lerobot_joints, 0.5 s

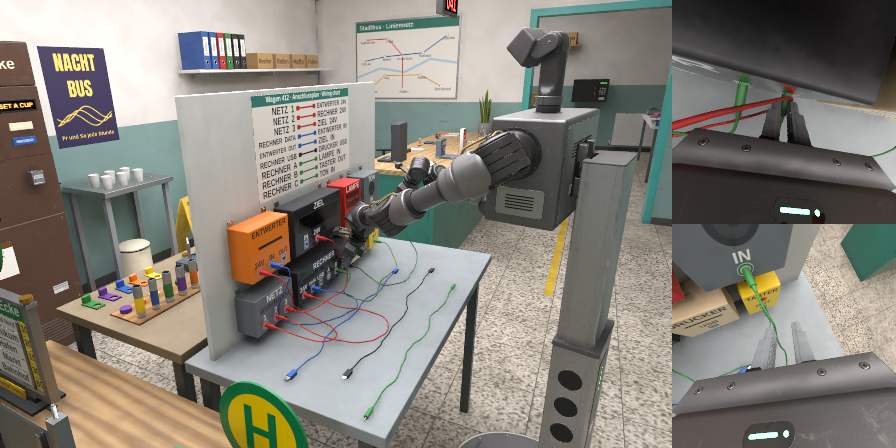R joints 37 17 -34 99 3 -98 24, 660 -244 1111, 59 -27 -76, -7 -95 29, 23. L joints 56 1 -65 40 -38 -39 106, 707 48 919, 46 -12 -88, 17 -96 22, 11. Torso joints 935. Base. Camera -303 1312 1622, 61 -73 -32, -77 -64 -3
{"right_j1.pos": 36.6, "right_j2.pos": 17.2, "right_j3.pos": -34.0, "right_j4.pos": 99.3, "right_j5.pos": 3.1, "right_j6.pos": -97.7, "right_j7.pos": 24.3, "right_grip.pos": 20, "left_j1.pos": 56.0, "left_j2.pos": 0.8, "left_j3.pos": -64.5, "left_j4.pos": 39.9, "left_j5.pos": -38.4, "left_j6.pos": -38.7, "left_j7.pos": 105.7, "left_grip.pos": 10, "t1.pos": 934.7, "forward.pos": 0.0, "left.pos": 0.0, "turn_left.pos": 0.0}

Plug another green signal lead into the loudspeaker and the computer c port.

{"right_j1.pos": 36.6, "right_j2.pos": 17.2, "right_j3.pos": -34.0, "right_j4.pos": 99.3, "right_j5.pos": 3.1, "right_j6.pos": -97.7, "right_j7.pos": 24.3, "right_grip.pos": 20, "left_j1.pos": 56.0, "left_j2.pos": 0.7, "left_j3.pos": -64.9, "left_j4.pos": 39.8, "left_j5.pos": -38.0, "left_j6.pos": -38.9, "left_j7.pos": 105.6, "left_grip.pos": 20, "t1.pos": 934.7, "forward.pos": -0.2, "left.pos": 0.0, "turn_left.pos": 0.0}
